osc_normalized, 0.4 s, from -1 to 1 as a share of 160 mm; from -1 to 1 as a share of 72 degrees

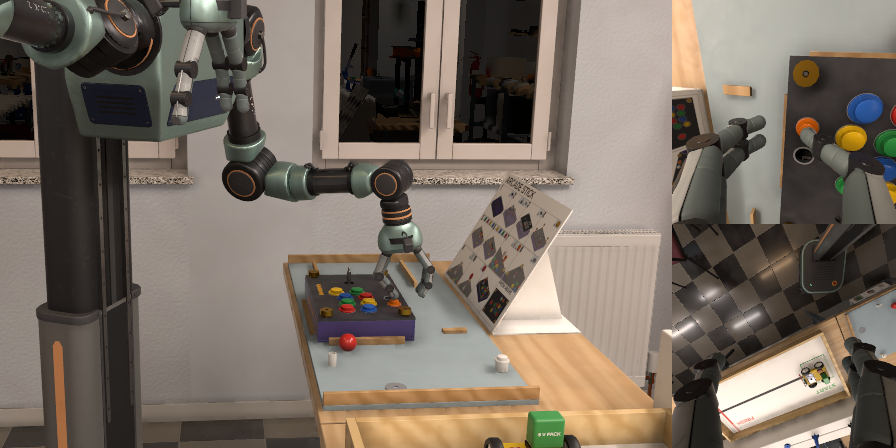R 327 -401 534, 0 0 -100, 0 100 0, 126, tips 0 -75 146, 12 74 147, -12 74 147. L 404 349 91, 15 8 -99, -89 -42 -17, 37, tips 0 27 144, 12 -28 146, -12 -27 146. Base. Camera 802 -1376 649, -30 93 -23, 95 31 2

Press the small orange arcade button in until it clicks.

[0.010, 0.005, -0.001, 0.000, 0.000, 0.000, -1.00, 0.000, 0.000, 0.000, 0.000, 0.000, 0.000, 0.000, 0.000, 0.000, 0.171, -0.017, 0.084, -0.051, 0.112, -0.011, -0.02, 0.000, 0.098, 0.002, 0.000, -0.054, 0.001, 0.000, -0.055, 0.000, 0.000, 0.000, 0.000]
